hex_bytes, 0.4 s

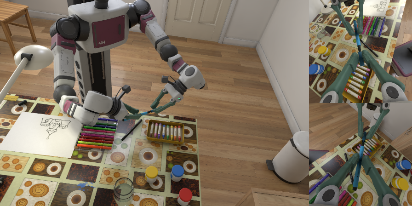R -5 700 632, 68 64 36, 47 0 -88, 8. L 75 701 674, -68 64 -36, -47 0 88, 10. Camera 1591, 7 70 71, 100 -10 0

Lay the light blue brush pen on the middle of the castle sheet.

7AA80C79B800800800FF770D8016DF800800800FFF
